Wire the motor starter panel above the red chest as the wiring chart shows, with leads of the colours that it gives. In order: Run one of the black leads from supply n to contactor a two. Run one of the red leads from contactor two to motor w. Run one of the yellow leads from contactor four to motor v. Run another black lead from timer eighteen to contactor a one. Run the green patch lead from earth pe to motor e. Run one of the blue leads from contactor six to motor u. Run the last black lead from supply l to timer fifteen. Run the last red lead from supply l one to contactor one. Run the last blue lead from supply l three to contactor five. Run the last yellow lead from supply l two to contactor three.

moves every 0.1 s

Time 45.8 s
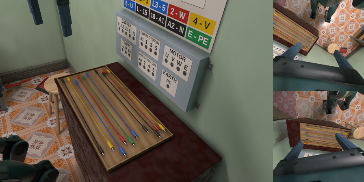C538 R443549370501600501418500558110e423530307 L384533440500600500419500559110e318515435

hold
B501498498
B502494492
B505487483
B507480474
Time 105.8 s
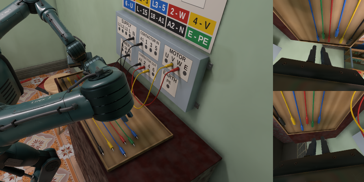C538 R495628368554578468561490579017e486562319 L435635462493578562403509477017e388559469

R505527489494518501500 L496514504501482506500e518513493
R505523491494517501500 L495512506501483506500
R505519492495515501500 L495511507501485505500
R504514494497511501500 L496508506501489503500
R503509496498507500500 L497505504501493502500
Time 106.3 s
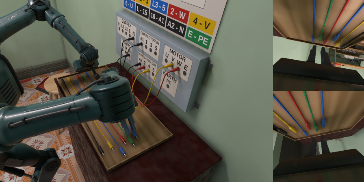C538 R499642363538575445583499556017e487570325 L432642464466575557414500448017e395565467

R501504498
hold
hold
R500504500 L500504500
R500509500 L501509500
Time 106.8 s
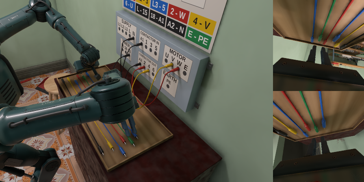C538 R499643363536574444584499554017e487571326 L432643465464574557416500446017e395566467

R500515500500499501500 L501515500
R500518500 L501518499
R500517500 L501517499
R500513501 L500513499499501500500
R500508501 L500509500
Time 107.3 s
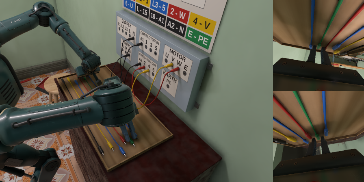C538 R499651363536574444584500554017e487576327 L432651464464574557416500446017e397571467

R500505500 L500506500
hold
R500501500
R500500500500500500483 L500500500500500500483
hold
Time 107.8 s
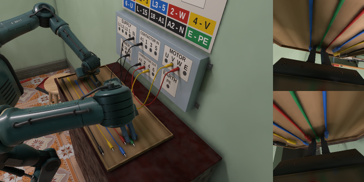C538 R499652363536574444584500554013e488576327 L432652464464574556415500447014e397572467

hold
hold
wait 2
R500495501 L501494499
R499488502501498500500 L501487498500501499500e498489499
R497475504502495500500 L502475496500505498500e494481500
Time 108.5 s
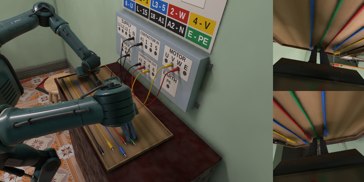C538 R499650363537575445583500555011e488575327 L433650464465575557415500447011e397570466

R495464506503491499500 L503465493499509497500e488475502
R495457506504487499500 L505457491499513496500e484471502
R497455505505484499500 L507455489499516495500e481470502
R502457502506482499500 L512459485498518494500e484473500
R506460499506482499500 L517464481498519494500
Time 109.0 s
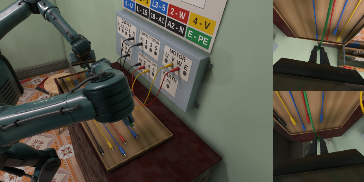C538 R497631365548577459570494571011e486562317 L435631460483577561406506466011e389556467

R511465495506482499500 L524472474498519494500
R516469492506482499500 L530478468499518494500
R518472490506482499500 L535484463499517494500
R519475490506483499500 L538488460499517494500e520493479
R518476492505485499500e489499459 L539491458498516495500e523495476
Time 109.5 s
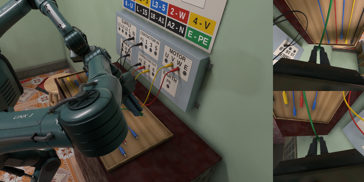C538 R505613362560579488540483590011e483557294 L452619442514579559401517501011e394551460

R517478493505486498500 L540490456498514495500e524497474
R516479494505487499500 L540491456498513495500e524500474
R515480495504487499500 L540492456499513495500e524501472
R515481496504488499500 L540492456499513496500e523503471
R514483496504488499500 L540493456499513496500e521504471
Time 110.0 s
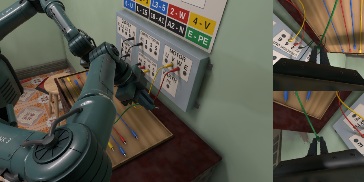C538 R513602359562578509517475595011e478559278 L473614420533579552406524524011e407550446

R514483497505488499500 L540494456499513495500e520505470
R514484497505487499500 L539494455499513495500e518506470
R513487498505487499500 L539494455499513495500e517508470
R512489498505487499500 L540496456499514495500e516510469
R512492500505486499500 L540499456498515495500e515513470
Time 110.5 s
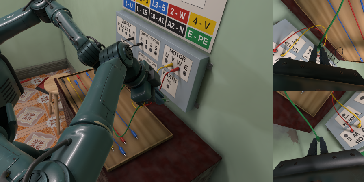C538 R520594357559576528497468595011e474564268 L492611399549576542415531542011e417554430

R513495501505484499500 L541502457498516494500e514516471
R515498505505483499500 L542507461498517494500e513519474
R517499508506483499500 L544511467498518494500
R520500513507482498500 L543515479498518493500
R524500516507482498500 L541515491499518493500
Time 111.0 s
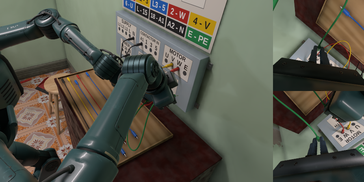C538 R529592361547570553467458585011e473570264 L516615379567571521436541565011e424565417

R527501518505485498500 L538513504499516494500
R528501519504489499500 L535509514499512496500
R527500520502494499500 L531506519499507498500
R525500519501497499500e513492524 L527503521
R517499520 L517501522
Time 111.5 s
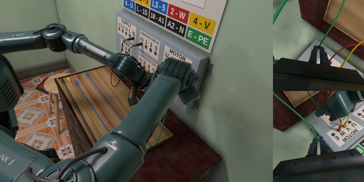C538 R542593371538566565452454575011e479568274 L533619384573568507452545575011e427576416

R507499522 L507500524500500499500
R495500525 L496500526e496493525
R488500526 L489500527e493488532
R485500525 L485500526
R486499523500500499500 L485501524
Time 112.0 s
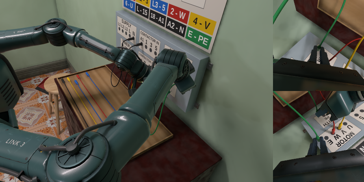C538 R541593382538566565452454575011e482565283 L532619396574567507452546575011e424574427

R489500518 L489501519
R493500512 L493500512
R497500505 L497500505
R499500501 L499500502
hold
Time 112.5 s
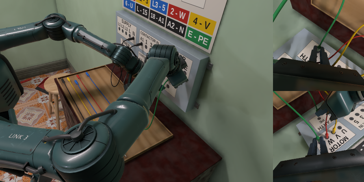C538 R537592389539565565452454575011e483564286 L528619403574567507452546575011e421572434

hold
hold
R500500500
hold
hold
